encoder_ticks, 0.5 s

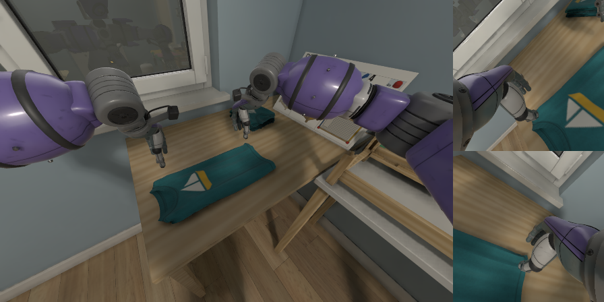R joints 119 42 -79 90 68 -73 38, 628 -158 875, -12 -2 -99, 97 19 -13, 50, tips 15 15 125, 21 79 125, 4 79 125, -12 80 121. L joints 125 40 -88 110 63 -86 77, 549 104 875, -13 -1 -99, -99 -10 13, 50, tips 15 -14 124, 21 -79 125, 4 -79 126, -13 -80 121. Torso joints 298. Base. Head -12 42. Camera 201 -17 1186, 72 -15 -67, -20 -98 0
3407,2523,1145,3070,2825,1214,2480,50,15,15,125,21,79,125,4,79,125,-12,80,121,3475,2504,1051,3301,2766,1074,2919,50,15,-14,124,21,-79,125,4,-79,126,-13,-80,121,298,0,0,2048,1917,2531

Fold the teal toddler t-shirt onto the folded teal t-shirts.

3398,2530,1134,3189,2741,1143,2711,49,15,14,125,21,79,125,4,79,125,-12,80,121,3465,2503,1046,3296,2773,1182,2749,50,15,-14,124,21,-79,125,4,-79,125,-13,-80,121,299,0,0,2048,1916,2531
